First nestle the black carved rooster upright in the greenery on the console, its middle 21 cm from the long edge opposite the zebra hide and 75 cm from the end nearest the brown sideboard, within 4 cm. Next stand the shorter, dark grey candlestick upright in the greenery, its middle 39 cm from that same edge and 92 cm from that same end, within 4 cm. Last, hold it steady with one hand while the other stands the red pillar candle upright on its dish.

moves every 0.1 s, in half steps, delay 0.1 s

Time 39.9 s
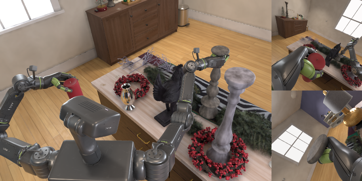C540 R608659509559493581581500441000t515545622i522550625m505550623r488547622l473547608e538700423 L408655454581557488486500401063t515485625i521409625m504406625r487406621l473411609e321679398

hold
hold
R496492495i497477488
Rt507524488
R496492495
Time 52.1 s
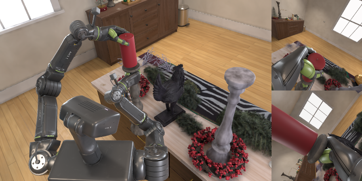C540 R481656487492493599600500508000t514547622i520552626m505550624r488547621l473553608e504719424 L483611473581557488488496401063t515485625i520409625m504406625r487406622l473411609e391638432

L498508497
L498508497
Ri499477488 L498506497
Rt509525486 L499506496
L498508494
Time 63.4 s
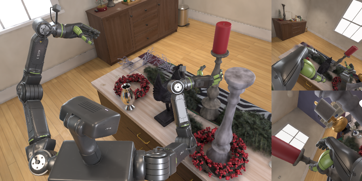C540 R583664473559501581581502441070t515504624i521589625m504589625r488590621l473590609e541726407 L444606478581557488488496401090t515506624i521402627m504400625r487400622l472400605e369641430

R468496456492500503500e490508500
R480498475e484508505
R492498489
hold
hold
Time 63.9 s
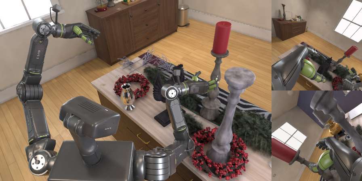C540 R575665463559507580581500441070t515504624i521589625m504589625r488590621l473590609e539728406 L444606479581557488488496401090t515506624i521402627m504400625r487400622l472400605e369641430

hold
hold
hold
R496496498
hold
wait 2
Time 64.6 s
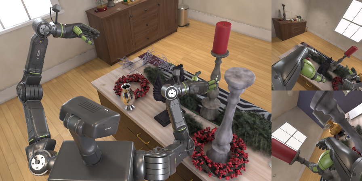C540 R575664463559507580581500441070t515504624i521589625m504589625r488590621l473590609e539728406 L444606478581557488488496401090t515506624i521402627m504400625r487400622l472400605e369641430

hold
hold
hold
hold
hold
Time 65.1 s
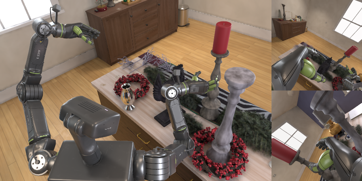C540 R575664463559507580581501441070t515504624i521589625m504589625r488590621l473590609e539728406 L444606478581557488488496401090t515506624i521402627m504400625r487400622l472400605e369641430

hold
hold
hold
hold
hold
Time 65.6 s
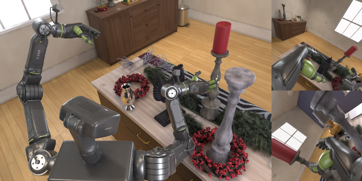C540 R575664463559507580581501441070t515504624i521589625m504589625r488590621l473590609e539728406 L444606478581557488488496401090t515506624i521402627m504400625r487400622l472400605e369641430

done
